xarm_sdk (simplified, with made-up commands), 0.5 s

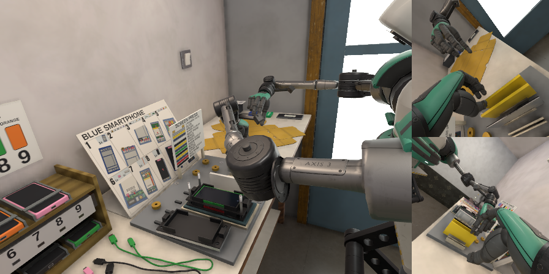R 483 -346 165, 1 58 -81, 0 81 58, 79, tips 15 0 125, 24 94 125, 6 94 125, -10 40 66, -22 40 59. L 518 -214 102, 14 -7 -99, 2 100 -7, 9, tips 15 -35 124, 24 -59 125, 6 -59 126, -10 -40 66, -22 -39 60. Base. Camera 198 558 494, 47 -79 -38, -87 -48 -9
right.set_servo_cartesian([482.7, -346.1, 165.3, 144.5, 0.6, 179.9])
right.set_gripper_position(699)
right.move_thumb(14.9, -0.3, 124.5)
right.move_index(23.8, 93.6, 125.4)
right.move_middle(6.3, 93.6, 125.2)
right.move_ring(-9.9, 40.2, 65.8)
right.move_little(-21.6, 39.5, 59.0)
left.set_servo_cartesian([518.0, -214.3, 101.9, -176.1, 8.0, 179.2])
left.set_gripper_position(82)
left.move_thumb(14.7, -34.7, 124.4)
left.move_index(24.0, -59.1, 125.4)
left.move_middle(5.9, -58.8, 125.7)
left.move_ring(-9.9, -40.4, 66.0)
left.move_little(-21.6, -39.2, 59.6)
base.move(0.0, 0.0, 0.0)

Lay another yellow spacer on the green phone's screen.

right.set_servo_cartesian([482.4, -346.1, 165.2, 144.6, 0.7, 180.0])
right.set_gripper_position(701)
right.move_thumb(15.0, -0.4, 124.5)
right.move_index(23.8, 93.8, 125.3)
right.move_middle(6.3, 93.8, 125.2)
right.move_ring(-9.9, 40.1, 65.8)
right.move_little(-21.4, 39.5, 59.0)
left.set_servo_cartesian([518.2, -214.2, 95.6, -175.9, 8.1, 179.3])
left.set_gripper_position(86)
left.move_thumb(14.7, -34.4, 124.5)
left.move_index(23.7, -58.5, 125.0)
left.move_middle(5.9, -58.9, 125.8)
left.move_ring(-10.1, -40.6, 65.6)
left.move_little(-21.4, -39.3, 59.7)
base.move(0.2, 0.1, 0.0)
